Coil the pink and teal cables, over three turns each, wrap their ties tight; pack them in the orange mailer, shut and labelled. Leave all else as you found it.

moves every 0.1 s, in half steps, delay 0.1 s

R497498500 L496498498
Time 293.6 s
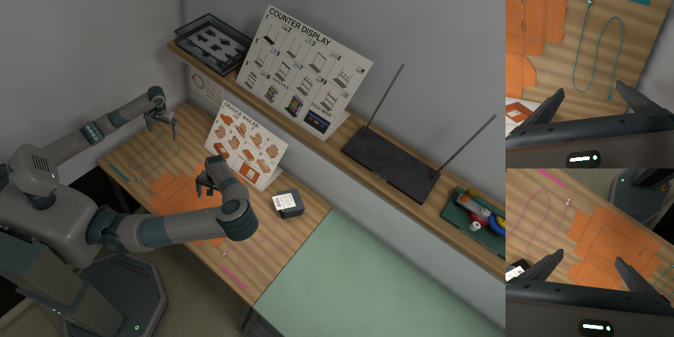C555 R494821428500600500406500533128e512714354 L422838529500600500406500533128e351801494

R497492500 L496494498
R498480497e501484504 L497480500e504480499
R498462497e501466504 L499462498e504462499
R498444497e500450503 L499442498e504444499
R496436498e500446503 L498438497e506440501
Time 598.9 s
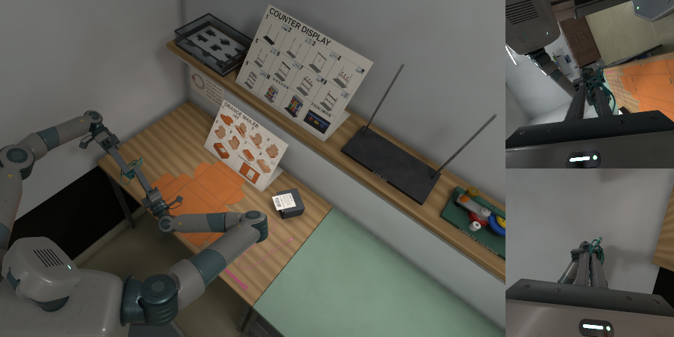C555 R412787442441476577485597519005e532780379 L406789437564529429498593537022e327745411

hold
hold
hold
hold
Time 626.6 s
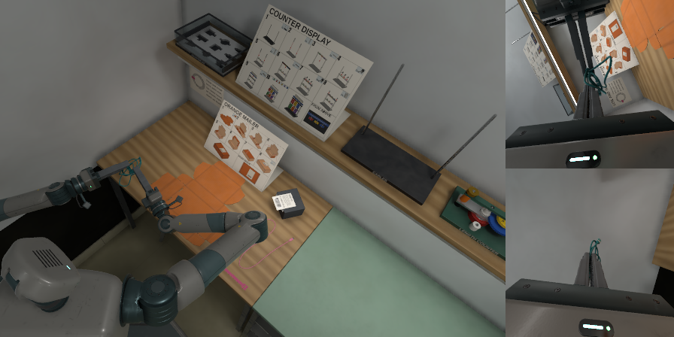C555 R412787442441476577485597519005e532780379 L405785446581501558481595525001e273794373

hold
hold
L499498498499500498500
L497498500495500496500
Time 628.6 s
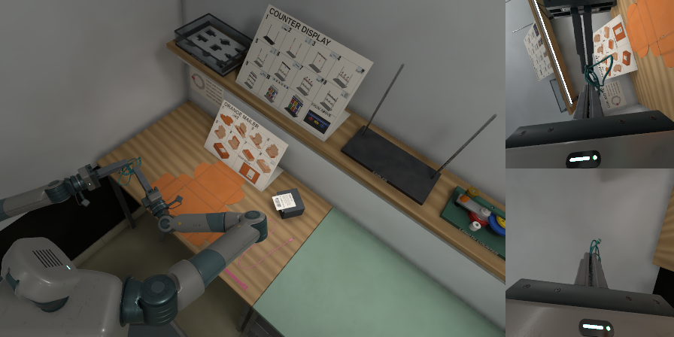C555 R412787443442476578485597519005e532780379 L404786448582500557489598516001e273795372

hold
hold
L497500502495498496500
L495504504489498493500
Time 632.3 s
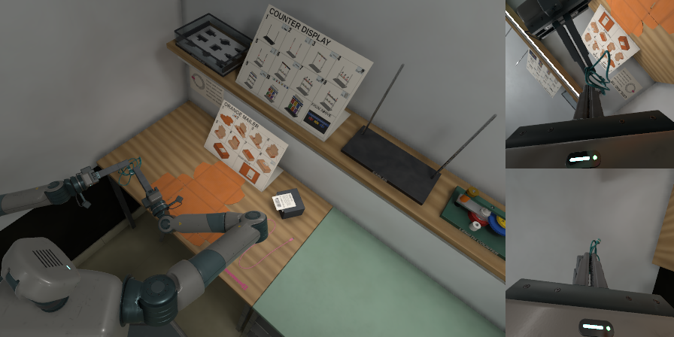C555 R412787442441476577485597519005e532780379 L406782445581502558466582545001e272788376

L505488491532500525500
L507488489534500527500
L507488487535500529500e501462517
L507490487537500527500e501462517
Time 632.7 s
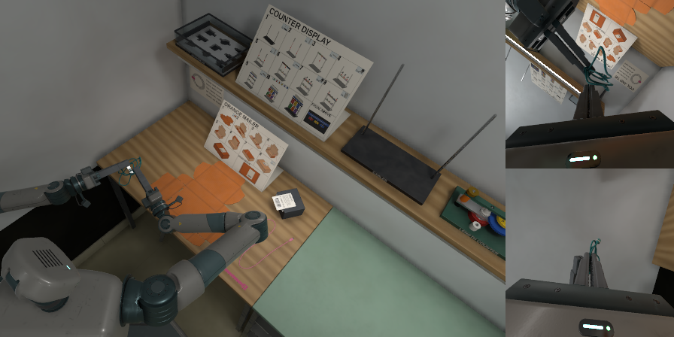C555 R412787442441476577485597519005e532780379 L407780444581502559455567559001e272783378

L507488487537500527500e504464518
L509490488535500529500
L509492488534500527500
L509494488532500525500
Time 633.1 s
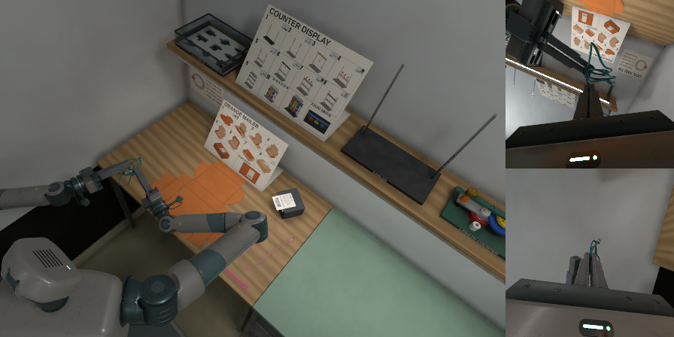C555 R412788442441476577485597519005e532780379 L408778442580503559446544571001e272777381

L507496487530500522500
L505496491521500517500
L502496493
hold
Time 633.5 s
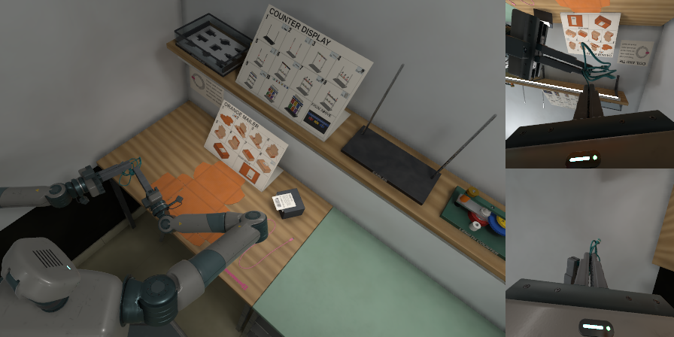C555 R412787442441476577485597519005e532780379 L410778441580503560441523577001e273773383

hold
hold
L502502496506500505509
L504504492513500510515
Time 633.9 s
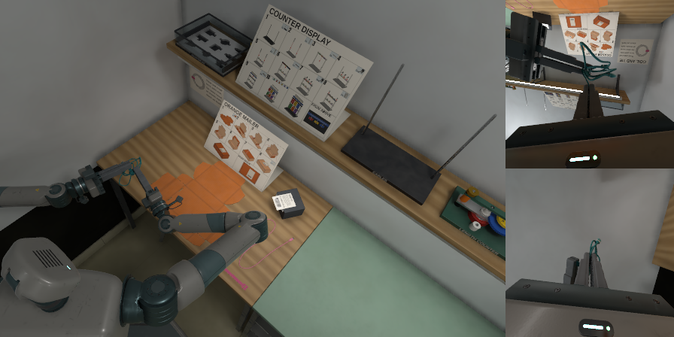C555 R412787442441476577485597519005e532780379 L410777440580503560441521578001e273772383

L509504485524500517500
L512502480530500522500
L514502479531500524500
L514504482527500522500e512482516
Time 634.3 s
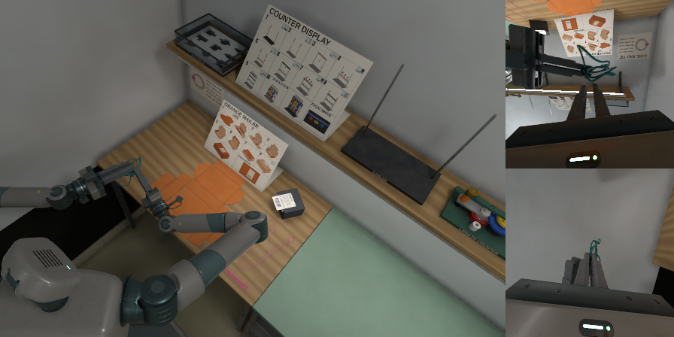C555 R412787442441476577485597519005e532780379 L411778439580503560440507579016e274772384

L511504484525500519500e514482515
L509504485524500517500
L511504484525500519500
L511504484526500520500
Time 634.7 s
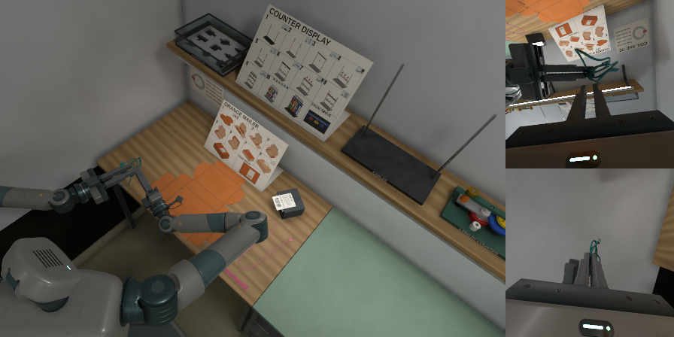C555 R412787442441476577485597519005e532780379 L413779436579503561440487579016e275769386

L511504484527500522500
L509504485526500520500
L506504488518500514500
hold
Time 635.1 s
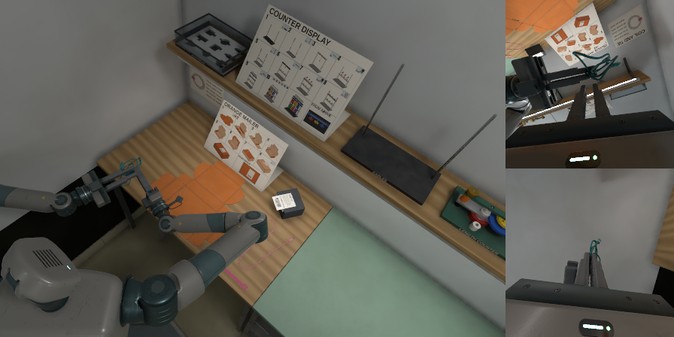C555 R412787442441476577485597519005e532780379 L415780434579503561443467575016e278767389

hold
hold
L483492491489502476500e480536475
L464488483477506452500e460588440
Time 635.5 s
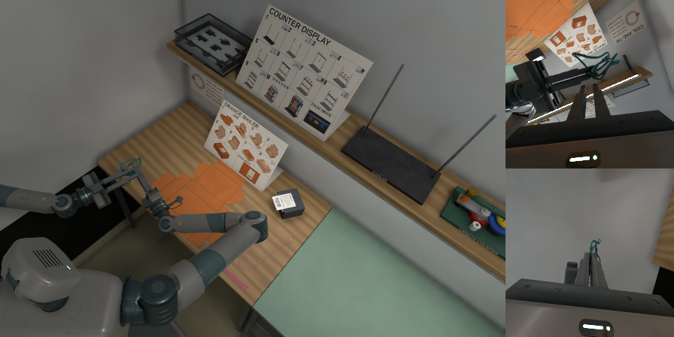C555 R412787442441476577485597519005e532780379 L415781433579503562444463574016e278767389

L447488478470504432500e454634412
L444492480465500426500e472654405
L448496482461494421500e493658407
L452504487455490416500e517658408
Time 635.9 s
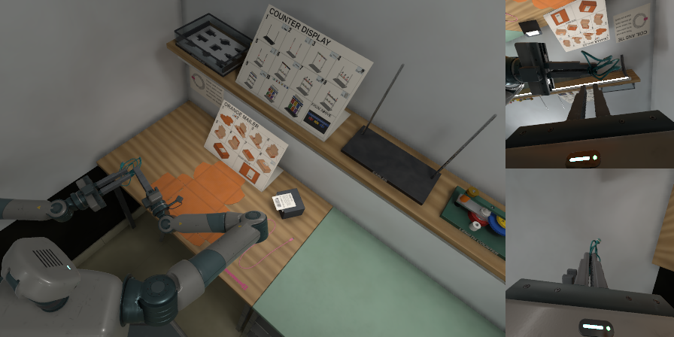C555 R412787442441476577485597519005e532780379 L408779431578487561438494578016e272784378

L453512488451488411500e536656409
L458524492449486408500e554656410
L462534494448484411500e570646415
L475528497461488434500e560604438
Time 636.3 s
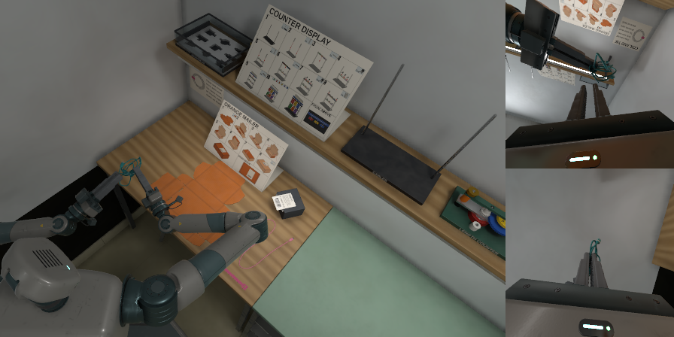C555 R412788442441476577485597519005e532780379 L400781429563471572444547568016e276810363

L486516498479492463500e537556466
hold
hold
hold
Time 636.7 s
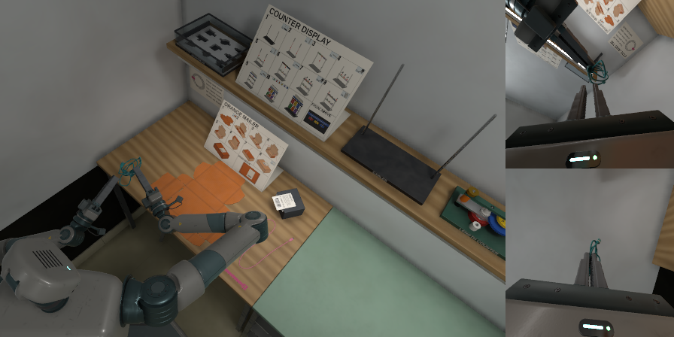C555 R412787442441476577485597519005e532780379 L397785429550468581458572555016e283823354

hold
L500496497501506502497
L502488496504530512500
L502480496507556522500e401392516
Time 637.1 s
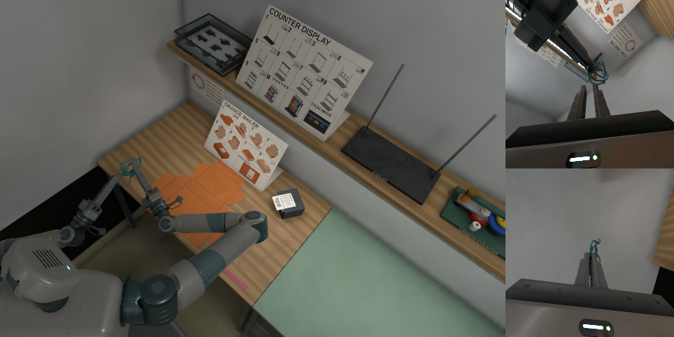C555 R412787442441476577485597519005e532780379 L397785429550468580458572555014e283823354

L498478497505568529500e394372520
L496480498502566532500e418392516
L500484500499560534500e456436509
L502486503495560539500e477440526
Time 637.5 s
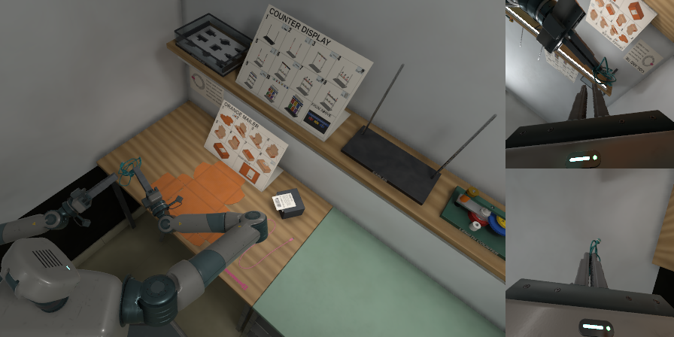C555 R412788442441476577485597519005e532780379 L397782429577474558470565570013e267805357

L504482505492564545500e492424555
L503484508487564551500
L503488510482560555500
L504494512480552559500
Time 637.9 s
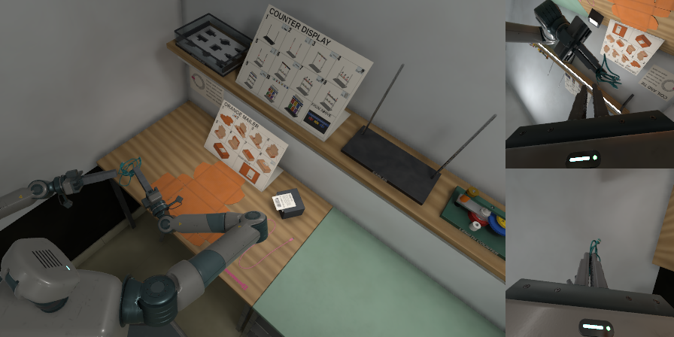C555 R412787442442476577485597519005e532780379 L398779431597497526481562576013e265793364

L504498512478546560500
L503502510478538560500
L503508510476530557500e562368589
L502510509476522554500e559344576
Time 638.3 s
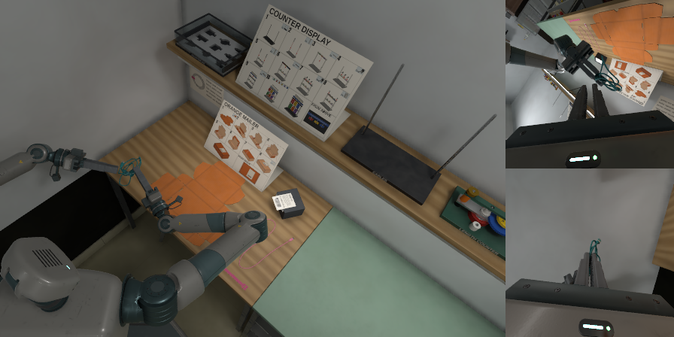C555 R412787442442476577485597519005e532780379 L399779433595532496482565574013e271772382

Re498504501 L502514509478516553500e566326565
L499514508478510550500e572334553
L498508507485506537500e561378536
L497502502493502521500e539434520
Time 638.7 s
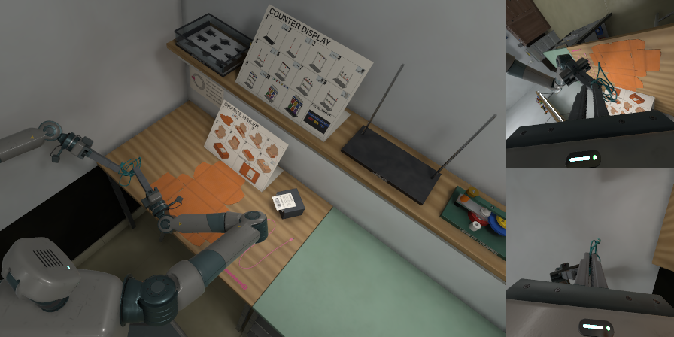C555 R412788442442476577485597519005e532781379 L399781435579557479469568567013e282745393

hold
hold
L498500497
L500500497500500500500
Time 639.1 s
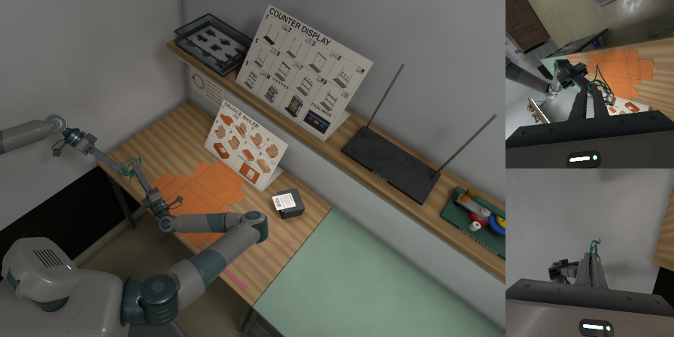C555 R412787442441476577485597519005e532780379 L399782436574563476464567565013e286736395

hold
L502500496
L509504493
L515508491
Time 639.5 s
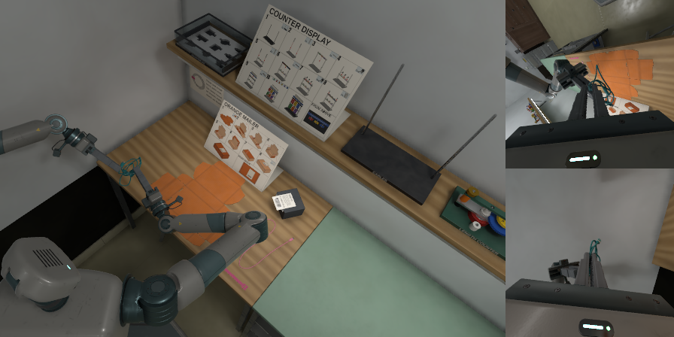C555 R412787442441476577485597519005e532780379 L399782436574563476464567565013e286736395

L521512488
L520512490
L514508492e513496507
Le509496505
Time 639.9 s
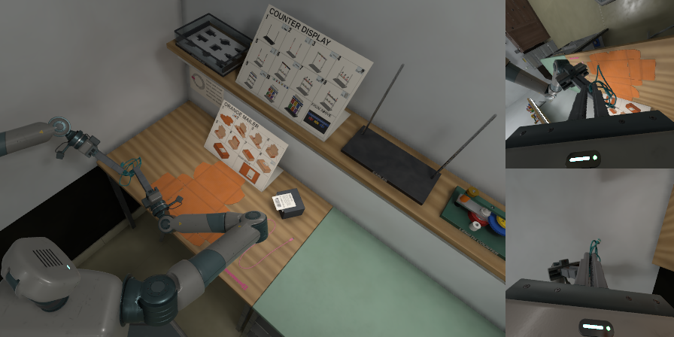C555 R412787442441476577485597519005e532780379 L402784435574563476464567565013e287737396

hold
L500498497500500500495
hold
Le507490502
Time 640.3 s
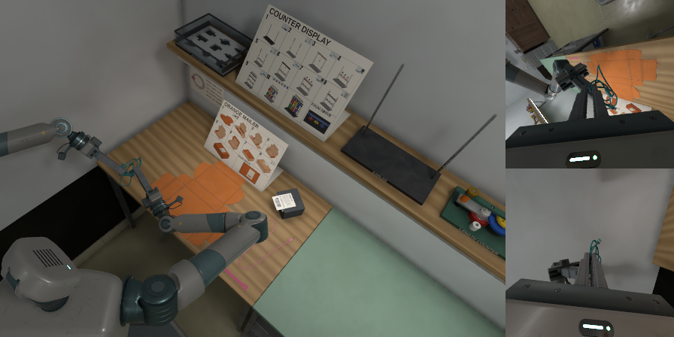C555 R412787442441476577485597519005e532780379 L403785434574563476464567565007e288736396

hold
hold
hold
hold
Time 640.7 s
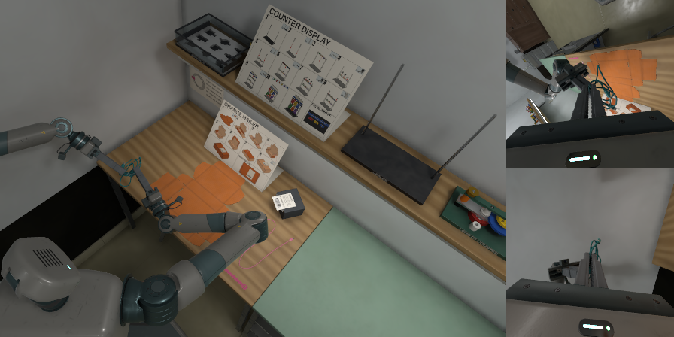C555 R412788442441476577485597519005e532780379 L403785434573563476464567565007e288734396

L500498497500500500493
hold
hold
hold
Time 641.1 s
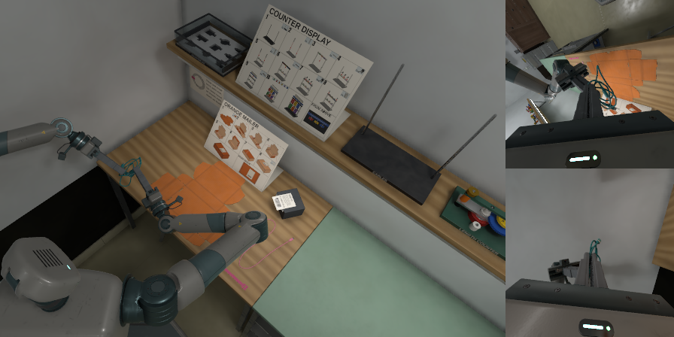C555 R412787442441476577485597519005e532780379 L403785434573563476464567565001e288734396

hold
hold
hold
hold
L501498504496504511500e531480514
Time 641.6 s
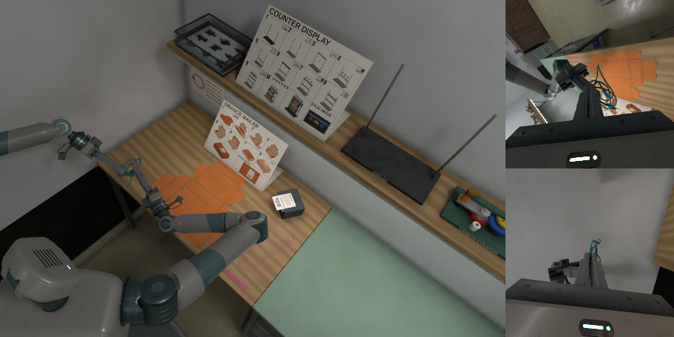C555 R412787442441476577485597519005e532780379 L403785434573563476464567565001e288734396

L501496512492510522500e562456525
L504494515491512527500e585436530
L505494514492512526500e587434526
L506496511494510525500e583442522
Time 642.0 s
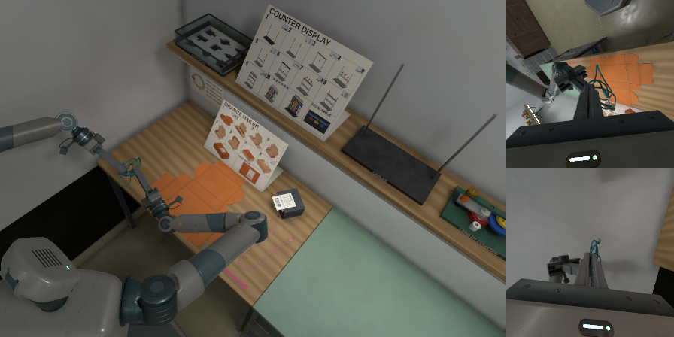C555 R412787442442476577485597519005e532780379 L403785436566569470460566564001e296728399

L505496509496510524500e585444518
L502498509497510525500
L502498509498508527500
L503500508501508527500
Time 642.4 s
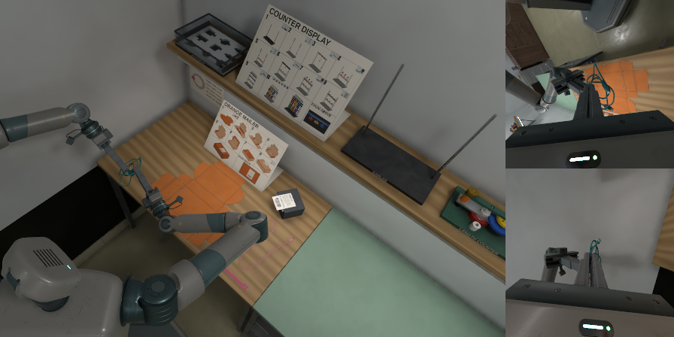C555 R412787442441476577485597519005e532780379 L404784438554576464455562565001e309717402

L503500508502508529500
L502500506507508528500
L501500504510506525500
L498500501511506524500
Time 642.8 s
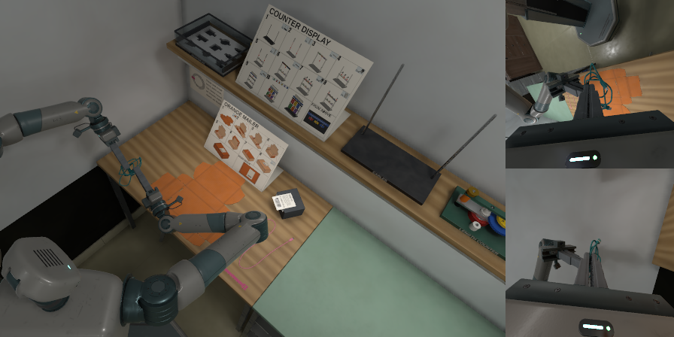C555 R412788442442476577485597519005e532780379 L405785440538584463449553567001e322712404

L498500501512506521500
L498498501509504515500
hold
hold
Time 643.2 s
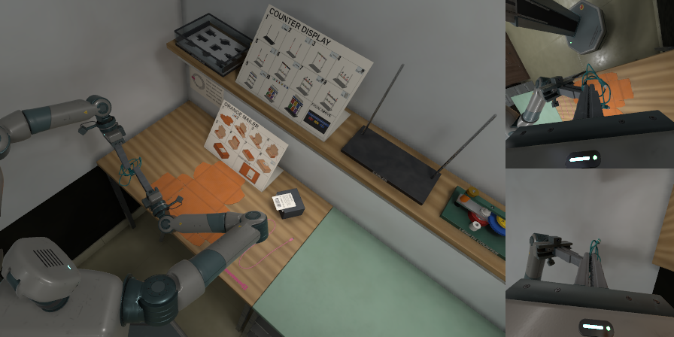C555 R412787442442476577485597519005e532780379 L406785441526591467445542572001e329707403

hold
hold
L498498497
L496498495
